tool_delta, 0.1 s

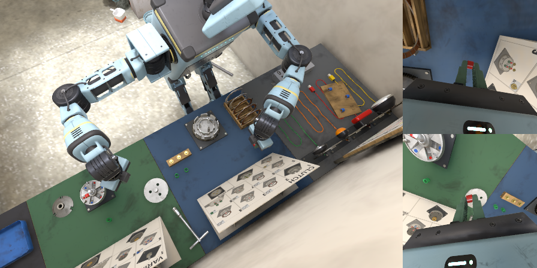R -304 877 167, 0 100 1, 34 -1 94, 14. L 237 984 345, 1 100 -1, 44 -1 -90, 14. Base. Camera 1053, -1 93 37, 100 1 0

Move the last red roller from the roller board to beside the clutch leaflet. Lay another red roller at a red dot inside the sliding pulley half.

R542468501501500509486 L495500506500500500486
